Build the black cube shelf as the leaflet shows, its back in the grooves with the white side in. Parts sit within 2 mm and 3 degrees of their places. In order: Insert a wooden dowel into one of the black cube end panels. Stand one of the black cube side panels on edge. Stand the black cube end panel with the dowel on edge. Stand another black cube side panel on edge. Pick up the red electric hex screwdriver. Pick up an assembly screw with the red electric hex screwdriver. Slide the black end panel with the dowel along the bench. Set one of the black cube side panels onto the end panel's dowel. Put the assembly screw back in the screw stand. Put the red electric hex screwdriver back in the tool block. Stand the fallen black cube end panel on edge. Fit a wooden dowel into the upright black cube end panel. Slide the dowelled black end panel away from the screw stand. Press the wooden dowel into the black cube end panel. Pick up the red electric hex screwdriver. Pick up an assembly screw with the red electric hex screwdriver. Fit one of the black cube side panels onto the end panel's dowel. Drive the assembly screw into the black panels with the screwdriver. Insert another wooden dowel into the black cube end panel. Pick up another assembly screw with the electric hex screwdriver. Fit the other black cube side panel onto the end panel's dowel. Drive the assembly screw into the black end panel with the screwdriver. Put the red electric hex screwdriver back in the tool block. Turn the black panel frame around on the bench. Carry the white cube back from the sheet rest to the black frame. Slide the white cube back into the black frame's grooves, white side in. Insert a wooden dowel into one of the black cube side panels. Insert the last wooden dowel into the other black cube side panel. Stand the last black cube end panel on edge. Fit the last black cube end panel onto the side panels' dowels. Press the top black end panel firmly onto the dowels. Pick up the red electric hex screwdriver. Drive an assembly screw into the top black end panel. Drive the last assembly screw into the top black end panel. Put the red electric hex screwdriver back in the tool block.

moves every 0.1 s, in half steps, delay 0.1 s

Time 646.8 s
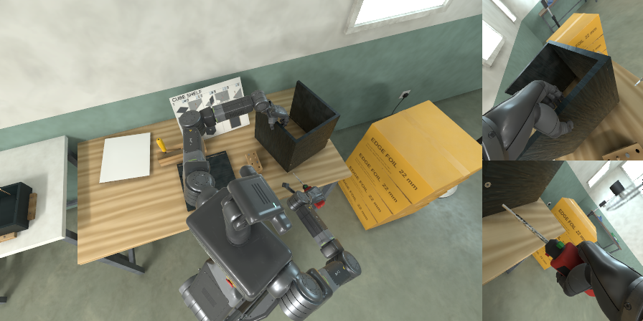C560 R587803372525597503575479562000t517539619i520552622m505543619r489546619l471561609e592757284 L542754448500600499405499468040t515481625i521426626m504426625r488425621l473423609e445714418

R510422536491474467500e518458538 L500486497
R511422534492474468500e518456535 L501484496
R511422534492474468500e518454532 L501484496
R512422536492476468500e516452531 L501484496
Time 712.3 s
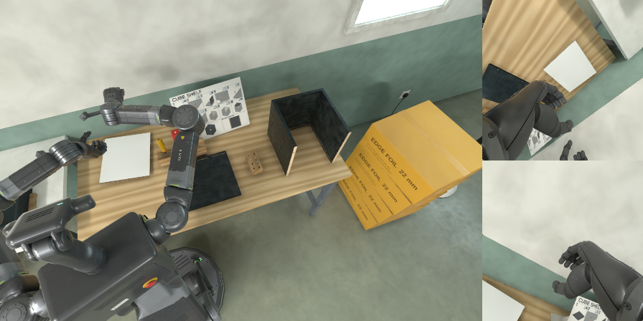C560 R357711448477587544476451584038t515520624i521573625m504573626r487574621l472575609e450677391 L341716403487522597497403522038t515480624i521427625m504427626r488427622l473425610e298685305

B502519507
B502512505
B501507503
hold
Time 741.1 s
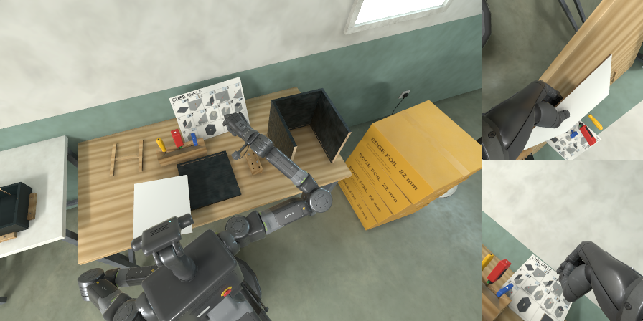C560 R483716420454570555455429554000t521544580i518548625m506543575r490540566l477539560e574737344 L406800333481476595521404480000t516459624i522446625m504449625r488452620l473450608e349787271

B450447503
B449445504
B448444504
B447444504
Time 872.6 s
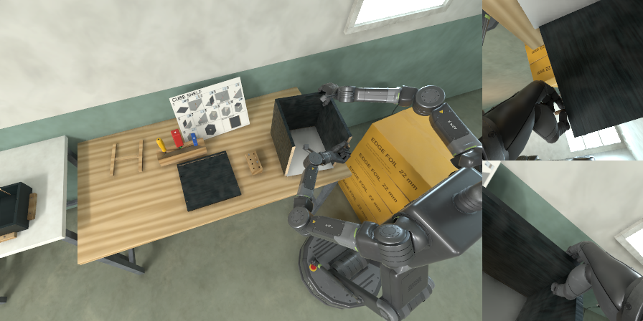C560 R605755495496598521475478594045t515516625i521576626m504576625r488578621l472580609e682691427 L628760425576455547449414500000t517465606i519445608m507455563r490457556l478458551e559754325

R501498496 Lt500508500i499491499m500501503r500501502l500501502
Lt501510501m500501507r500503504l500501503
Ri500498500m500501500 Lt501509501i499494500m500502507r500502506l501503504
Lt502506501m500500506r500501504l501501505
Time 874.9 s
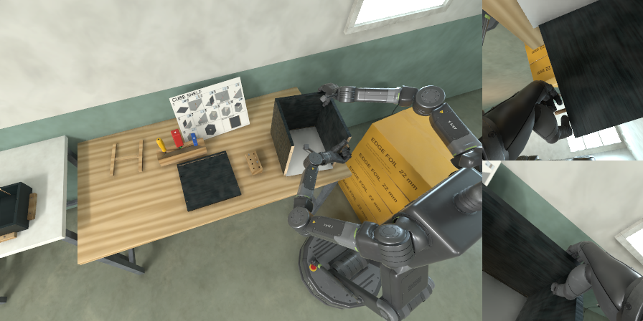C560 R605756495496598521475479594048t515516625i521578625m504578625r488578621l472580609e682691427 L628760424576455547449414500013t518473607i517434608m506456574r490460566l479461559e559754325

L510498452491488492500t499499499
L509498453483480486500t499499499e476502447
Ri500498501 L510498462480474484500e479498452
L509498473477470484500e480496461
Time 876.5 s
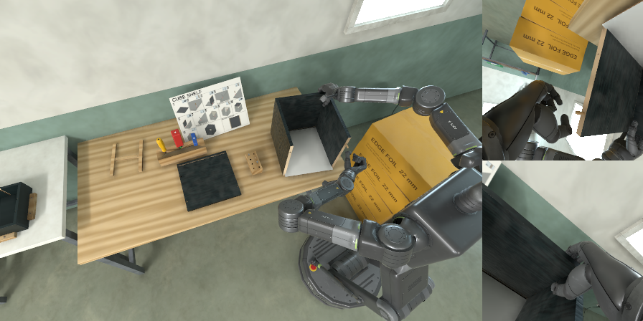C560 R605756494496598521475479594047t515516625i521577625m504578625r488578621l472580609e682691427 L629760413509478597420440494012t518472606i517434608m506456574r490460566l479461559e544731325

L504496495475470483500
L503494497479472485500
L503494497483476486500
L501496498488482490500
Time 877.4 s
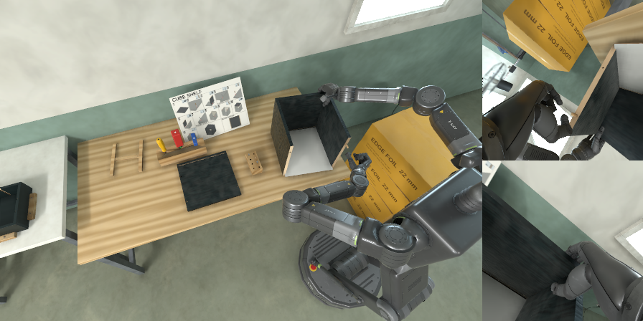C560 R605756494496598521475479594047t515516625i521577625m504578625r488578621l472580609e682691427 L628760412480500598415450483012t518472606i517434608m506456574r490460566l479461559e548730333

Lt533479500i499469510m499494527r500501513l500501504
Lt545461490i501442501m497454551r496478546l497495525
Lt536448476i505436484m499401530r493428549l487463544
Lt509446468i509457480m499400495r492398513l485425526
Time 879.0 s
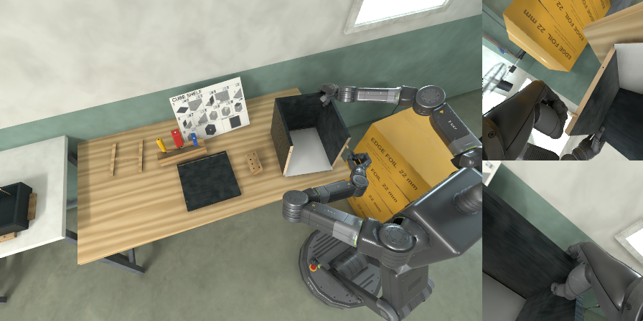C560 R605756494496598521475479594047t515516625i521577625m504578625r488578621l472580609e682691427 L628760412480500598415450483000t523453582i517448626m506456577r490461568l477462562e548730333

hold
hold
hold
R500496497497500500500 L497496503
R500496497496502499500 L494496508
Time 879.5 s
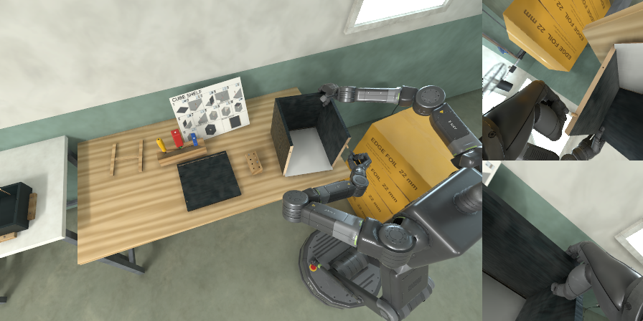C560 R605756494496598521475479594047t515516625i521577625m504578625r488578621l472580609e682691427 L628760412480500598415450483000t521455580i518452624m506457575r490460566l477461560e548730333

R499498494496502499500 L490496510
R499498494497502500500 L491498508
R499498494497502500500
R500496497 L499498502
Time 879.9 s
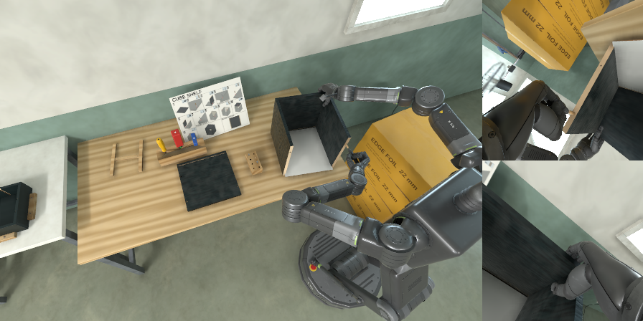C560 R605756494497598519475481595047t515516625i521578625m504578625r488578621l472580609e682691427 L627760414480500598415450483000t521455580i518452624m506457575r490460566l477461560e547729333

hold
hold
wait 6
R501498496 L500500503
L499500507499498502500
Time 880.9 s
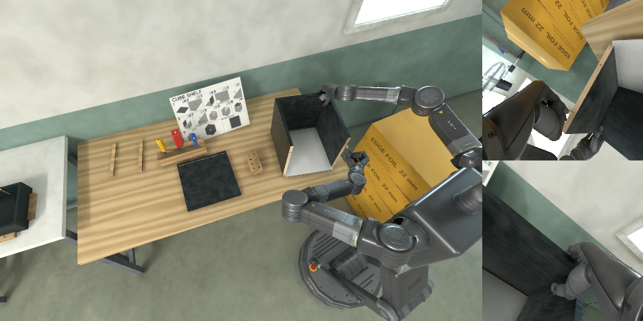C560 R605755494497598518476482595047t515516625i521578625m504578625r488578621l472580609e681691427 L626760415480500598415450483000t521455580i518452624m506457575r490460566l477461560e547729333

R502496494 L498500509
R502496494 L498498509i500501500
R502498494 L496498512i500501500
R502498494i500498500 L495496516i499499500
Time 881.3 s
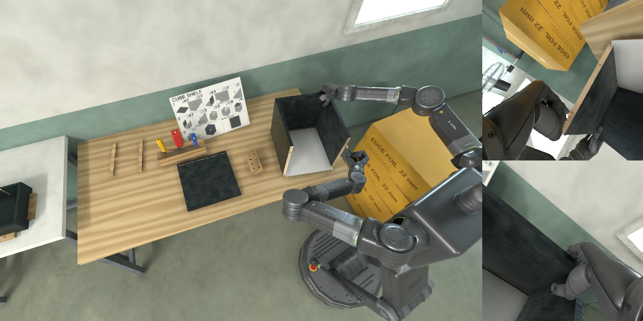C560 R605755493497598518476482595048t515516625i521579625m504579625r488578621l472580609e682691427 L626760416480501598415450483000t521455580i518454624m506457575r490460566l477461560e548729334

R502498494i500497500 L493496518i499497501
R501498493m500498500 L492496519i499497501
R502498491i499495500 L491496521i499496501
Ri499493500m500496499 L491496521
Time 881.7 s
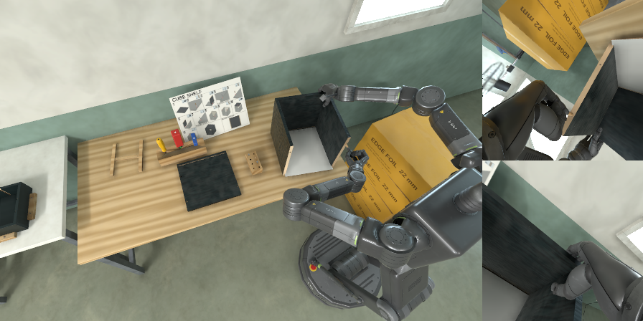C560 R605755493497598518476482595051t515516625i521582626m504581626r488580622l472581609e682691427 L627760417480501598415450483000t521455580i518455624m506457575r490460566l477461560e548729335

R502498491m500494499r500497500 L489494520i499494502
Ri500490500r500496500l501499500 L489494517
Ri500489499m500493498r500495500 Li498493503
Ri499488499m500492498r500494499
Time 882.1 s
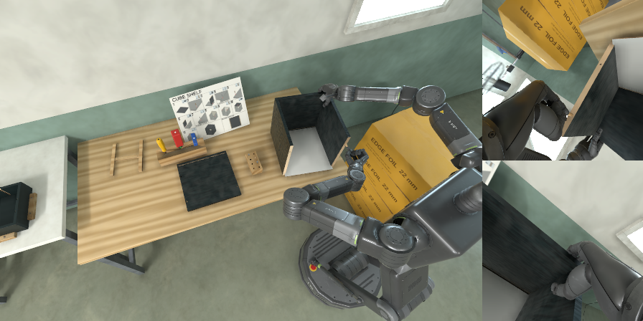C560 R605755493497598518476482595052t515516625i521583626m504582626r488581622l472581609e682691427 L627761418481501598415450484000t521455580i518456623m506457575r490460566l477461560e549729335

Ri499487499m500491498
Ri499487498m500491498r500494499 L492494509i498492502
R499498494i499486498m500490498 L493494502
R500498497i499486498r500494499 L495494493i498491503
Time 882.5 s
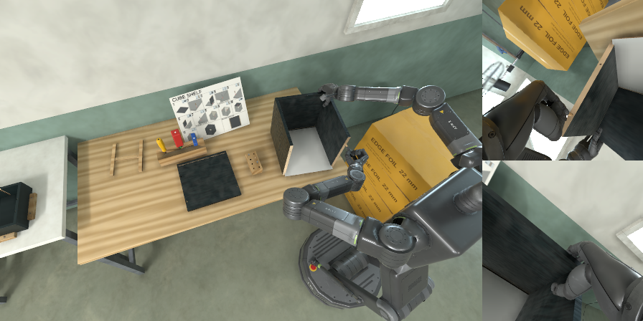C560 R605755493497598518476482595051t515515625i521582626m504581626r488580622l472580609e682691427 L627761418480501598415450483000t521456580i518456623m506457575r490460566l477461560e549729335

R498498499i499486498m500491498 L497494487
R500498497i500488498 L501496483i498490502
R501498496 L504498480i499496501
R499498494i500493499m501497499r500502501 L504498480i500502499
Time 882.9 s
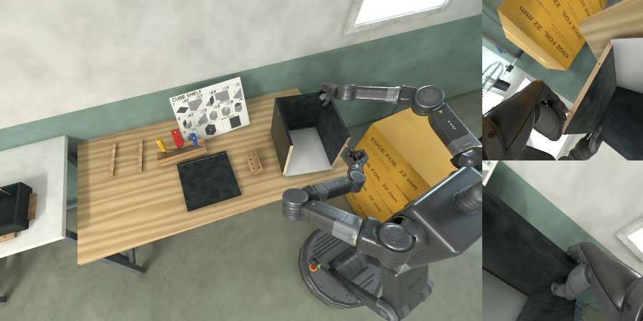C560 R605755495497598518476482595044t515515625i520574625m504574625r488575621l473580609e682691427 L626760417480500598415450483000t521456580i516447626m506457575r490460566l477461560e548729334

Rm501499500r500503501 Li501504499
Ri500496500m500501500r500503500
Ri500498500m500502500r500502500
Ri500499500m500503501
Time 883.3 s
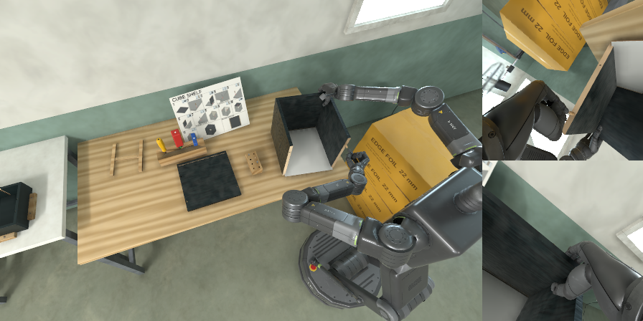C560 R605755494497598518476482595042t515516625i521573625m504573624r488578621l473580609e681692427 L626760414480500598415450482000t521456580i517452625m506457575r490460566l477461560e548730333

Ri500499500m500504501
Ri501500500
Ri501501500m500502500
Ri501501500
Ri500501500
Ri500502500
L499498502503502500500
Ri500502500 L497498503
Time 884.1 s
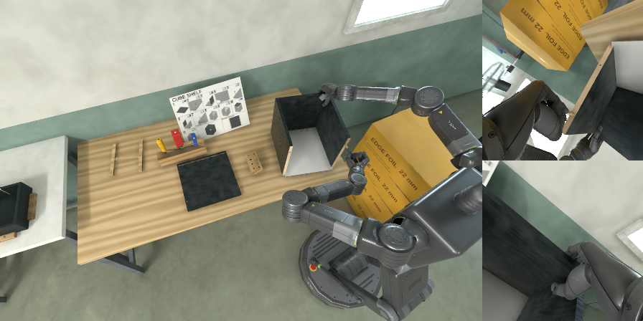C560 R605756494497598518476482595046t515516625i521575625m504577625r488578622l473580609e681692427 L626760414479500598415450482000t521456580i517452625m506457575r490460566l477461560e548730333

L496498502
L497498500
R503496497 L498498506
R502496494 L498498512
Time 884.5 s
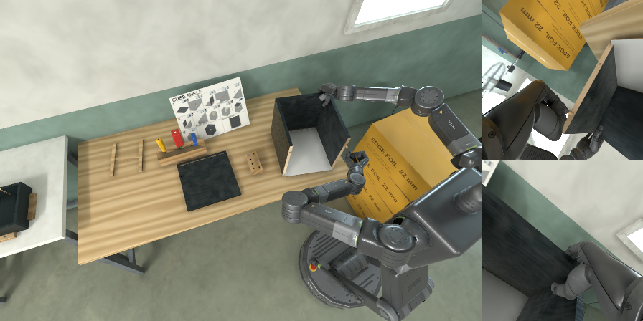C560 R605755494497598518476482595047t515516625i521577625m504577625r488578622l473580609e681692427 L626760415480499598415450483000t521456580i517452625m506457575r490460566l477461560e547730332

R502496494 L499498514
R502498494 L499498514
R502498494 L496496517
R502500494 L495496519
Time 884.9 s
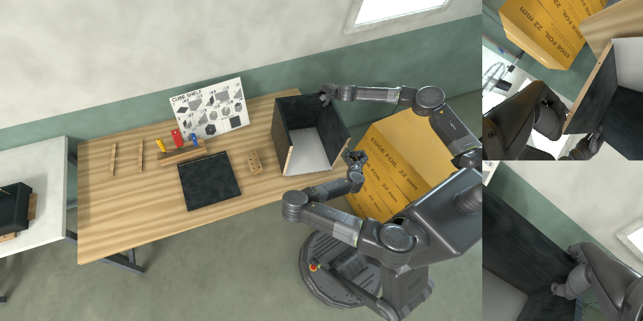C560 R605755493497598518476482595048t515516625i521579625m504578625r488578622l473580609e682691427 L626760417481499598415450483000t521456580i518453624m506457575r490460566l477461560e548730333

R502500491i499497500 L492496522i499499500
Ri499495500 L491496524i499498501
R502500488i499493500m499495500l500499500 L489494527
R501500486i499491500r500496499 L486494530i499497501
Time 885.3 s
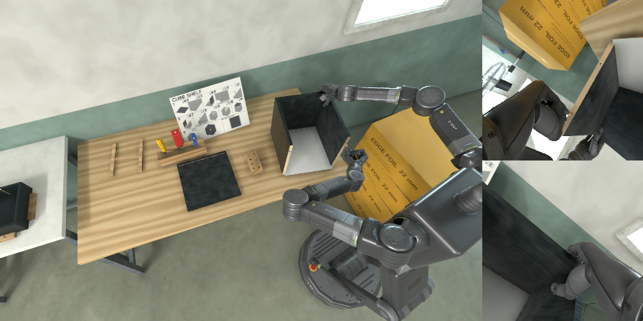C560 R605755493497598518476482595052t515516625i521583626m504582626r487581622l473582609e682691427 L626761418482500598415450484000t521456580i518456623m506457575r490460566l477461560e548729334

Ri499490500m499493499r500495499 L485494531i499495502
R501500483i499488499m500491498r500494499l500497501 L485494531i499495502
Ri499486499m500490498r500493499 L483492530
Ri499484499m500489498r500492499l501496501 Li498492503
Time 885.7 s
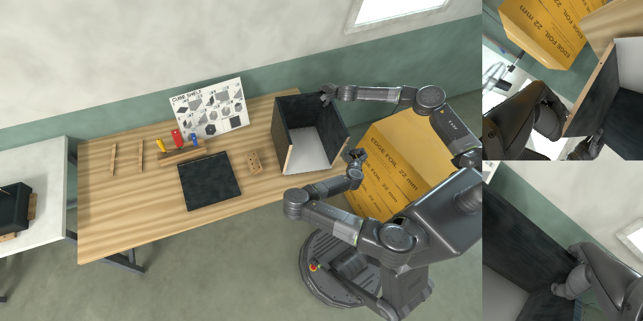C560 R605755493497598518476482595054t515516625i521585626m504583626r487582622l472583609e682691427 L626761420482501598414451484000t521456580i518459622m506457575r490460566l477461560e549729335

Ri499483499m500488498r501491499 Li498488504
Ri499482498m500487497l501496500 Li497487504
Ri499481498m500486497r501490499l501496500 Li497486505
Ri499480498m500486497l501496500 L487492526i497485505
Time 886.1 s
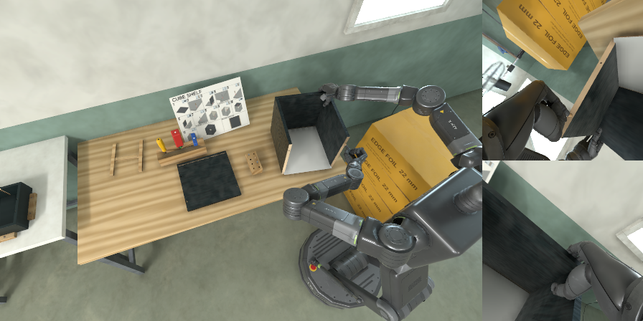C560 R606755493497598518476482595053t515515625i521584626m504582626r488582622l472581609e683691427 L626761420481501598415451484000t521457580i518459622m506457575r490460566l477461560e549729335

Ri500479497m501485496r500489498l501496500 L487492526i497484505
Ri500478497m501485496l502496500 Li497486505
R498500480i499478497m500484496 L486490520i497485505
R497500485i499477496m500484496r501489498 L488490508i497483505
R496500489i499477496 L488490498i496481506e494492498
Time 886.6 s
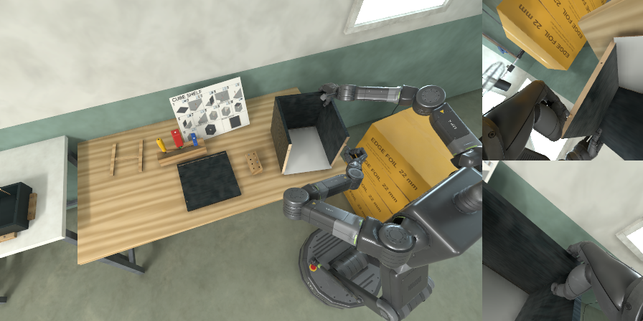C560 R606755494497598518476482595051t515515625i521582626m504580626r487580622l472580609e683691427 L626761420481501598415451484000t521456580i519460621m506457575r490460566l477461560e549729335

R496500492i499478496m500485496 L495492491i496481505e495494496
R495500491i499480496l500501500 L500494484i496481504e495498493
R495500493m500490497r500496499l499503500 L504496473e496504489
R495500493i500487497m501495498r500501500 L505498468i498488502e494506488
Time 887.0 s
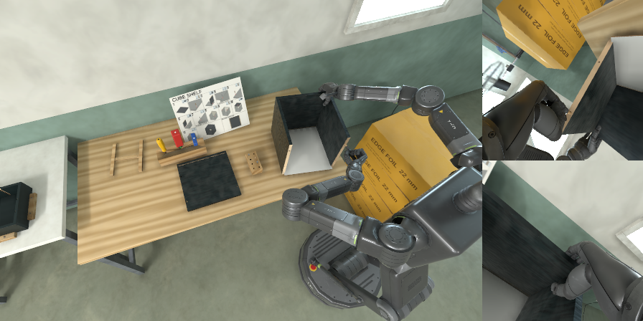C560 R606755495497598518476482595041t515516625i520572625m504571624r488571620l473577609e682691427 L625760418480499598415450483000t521456580i516447626m506457575r490460566l477461560e548729334

R497498497i500496499m500506502r499507502 L504498470i501505499e495506491
R496498499i501501500m500511503r500507502 L501498483i501509498e497504495
Ri501504501m500510503r500505501 L499498492i502510498e498502496
Ri501507501m500506501 Le498498499
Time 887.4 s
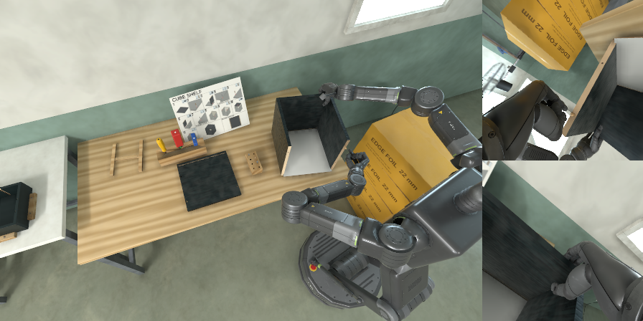C560 R605755495497598518476482595037t515516625i520563623m504572624r488576622l472580609e681692427 L626760413480499598415450483000t521456580i516446626m506457575r490460566l477461560e547730332

Ri500511502
Ri500510502
Ri500507501
hold
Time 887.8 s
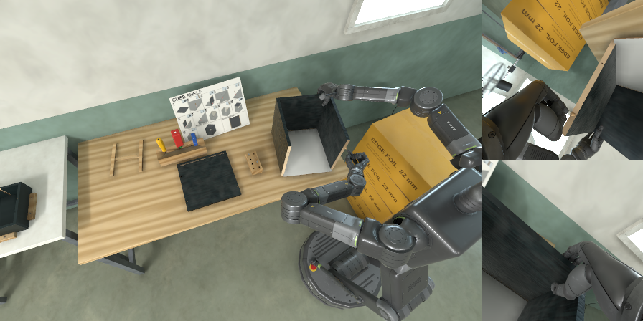C560 R605756495497598518476482595044t515516625i521572625m504577625r488578622l472580609e681692427 L626760413480499598415450483000t521456580i518452625m506457575r490460566l477461560e547730332

hold
Ri500501500
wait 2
R502496501504500501500 L501498496
R501492506507500501500 L503498493
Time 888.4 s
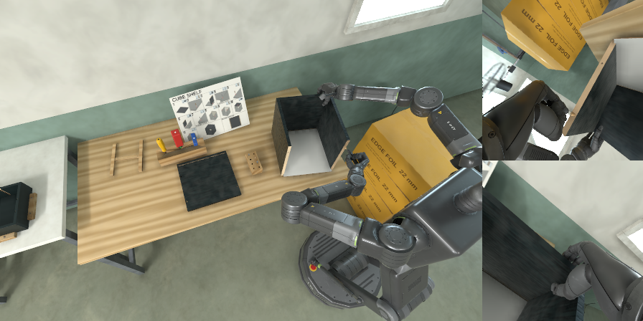C560 R605755495497598518476482595047t515515625i521578625m504578625r488578622l472580609e681692427 L626760413480499598415450483000t521456580i518452625m506457575r490460566l477461560e547730332

R499488514512500502500 L502498488
R495486519513500503500 L501498486
R492488522512498502500 L501498483
R490492522510494500500 L504498483
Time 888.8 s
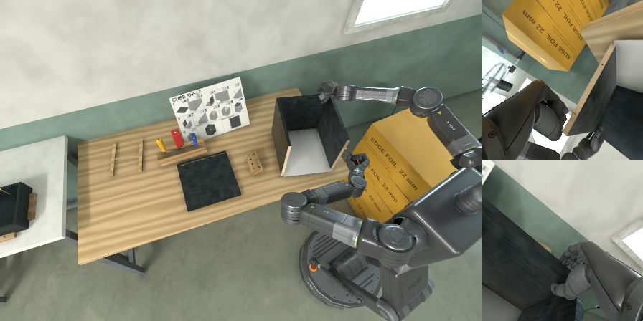C560 R604754498495597525476475594047t515515625i521578625m504578625r488578622l472580609e680692427 L626760411480499598415450483000t521456580i518452625m506457575r490460566l477461560e547730331

R486494524507494501500 L504498483
R483498527506494499500t500506499 L503500484
R483498527504494501500t501510499 L501500486
R484498526504494501500t501510499 L502500488
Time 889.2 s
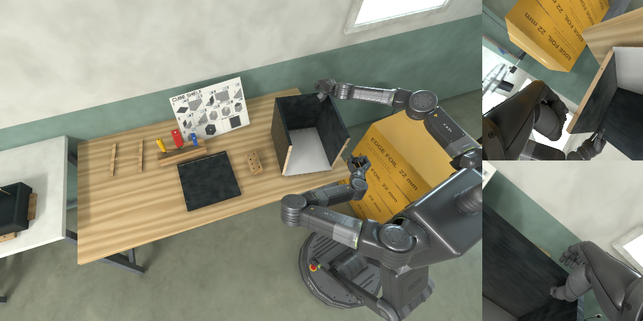C560 R601753503495596529473471592053t514510624i521578625m504578625r488578622l472580609e677695426 L627760408480499598415450483000t521456580i518452625m506457575r490460566l477461560e546731330

R488496521504494501500t501510499 L502498488
R492496517 L502498488
R494496511503496500500t501509500 L503498490
R497496507t501509500 L503498493
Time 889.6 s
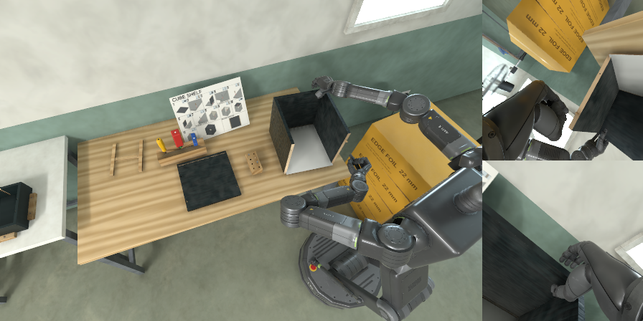C560 R599753507494595530470470590049t515513624i521578625m504578625r488578622l472580609e672699424 L627760406480499598415450483000t521456580i518452625m506457575r490460566l477461560e546732329

Rt501510500
R500496503
Rt501510499
R500496500
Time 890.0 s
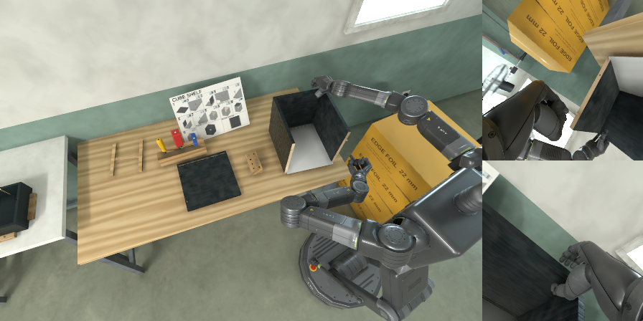C560 R598753508494595531468469590048t515515625i521578625m504578625r488578622l472580609e671700423 L627760406480499598415450483000t521456580i518452625m506457575r490460566l477461560e546732329

Rt501509499 L500498497
hold
hold
hold
hold
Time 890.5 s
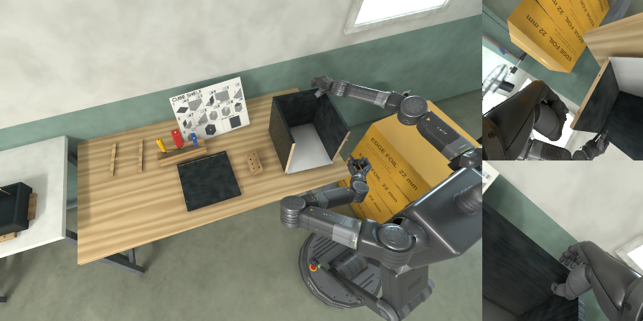C560 R598753508494595531468469590046t515517625i521578625m504578625r488578622l472580609e670700423 L627760406480499598415450483000t521456580i518452625m506457575r490460566l477461560e546732328

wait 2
Rt501506499
R503494497 L500498500500498497500
R504492495t500505499 L492494504498494490500
R505488491 L482490509494488485500
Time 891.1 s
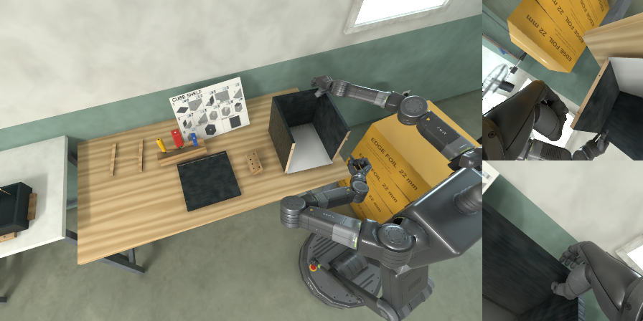C560 R598753508494595531468469590045t516518624i521578625m504578625r488578622l472580609e671700423 L627760406480499598415450482000t521456580i518452625m506457575r490460566l477461560e546732328

R506484487 L470486515492480478500
R505482484t500502500 L465482518490476471500
R505480484t500497500 L462482518490474468500
R504478488t499495501 L461480520490474468500
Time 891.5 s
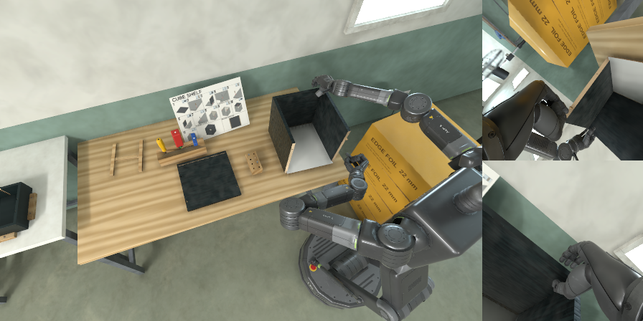C560 R599751506493595531469469590041t516522624i521578625m504578625r488578622l472580609e673697424 L621758408470508595411461475000t521456580i518452625m506457575r490460566l477461560e545733326

R502476491t499495501 L461482520490474468500e494492495
R502476494 L460480521490474468500
R502476494 L460480521490474468500
R502474494 L460482521490474468500
